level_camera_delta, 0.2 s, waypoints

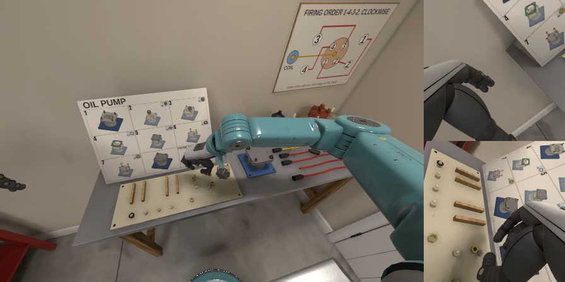R -47 412 275, 0 100 0, -93 0 38, 11, tips 18 28 107, 17 65 108, 7 44 74. L -473 329 116, 0 100 0, 25 0 -97, 96, tips 15 12 123, 21 -106 124, 4 -106 125. Base. Head -14 44. Camera 480, 0 70 71, 100 0 0

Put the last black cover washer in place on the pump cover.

R400510440500495500499t500500500i500500500m500500500 L500501501 B500500500
